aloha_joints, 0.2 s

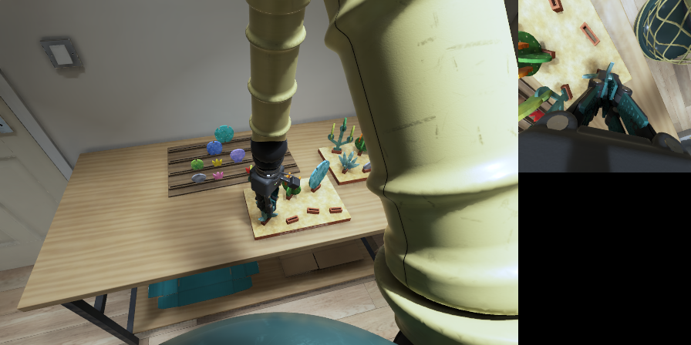R joints 144 -6 0 131 22 -13 128, 548 -199 105, 0 0 -100, -56 83 -1, 4. Torso joints 651. Base. Camera 127 -27 701, 66 -23 -71, -33 -94 0
[2.512, -0.108, -0.003, 2.289, 0.376, -0.232, 2.241, 0.04, 0.651, 0.000, 0.000, 0.000]

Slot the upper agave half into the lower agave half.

[2.511, -0.108, -0.003, 2.288, 0.377, -0.231, 2.241, 0.00, 0.651, 0.000, 0.000, 0.000]
